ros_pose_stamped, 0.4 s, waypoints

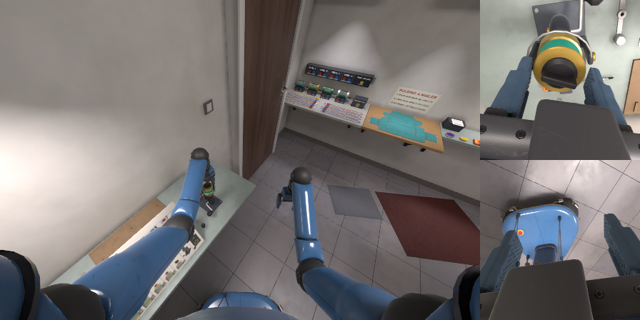R 508 -224 233, 0 0 -100, 0 -100 0, 94. L 629 192 215, 0 0 -100, -61 79 0, 60. Base. Camera 111 2 962, 69 2 -72, 2 -100 0
right_pose: {position: {x: 0.5076, y: -0.2244, z: 0.2333}, orientation: {x: 1.000, y: 0.000, z: 0.000, w: 0.000}}
right_gripper: {position: 0.0940}
left_pose: {position: {x: 0.6289, y: 0.1916, z: 0.2150}, orientation: {x: 0.321, y: -0.947, z: 0.000, w: 0.001}}
left_gripper: {position: 0.0604}
base: {forward: 0.0000, left: 0.0000, turn_left: 0.000}

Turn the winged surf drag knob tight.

right_pose: {position: {x: 0.5075, y: -0.2244, z: 0.2333}, orientation: {x: 1.000, y: 0.000, z: 0.000, w: 0.000}}
left_pose: {position: {x: 0.6292, y: 0.1916, z: 0.2259}, orientation: {x: 0.321, y: -0.947, z: 0.000, w: 0.001}}
base: {forward: 0.0000, left: -0.0002, turn_left: 0.000}
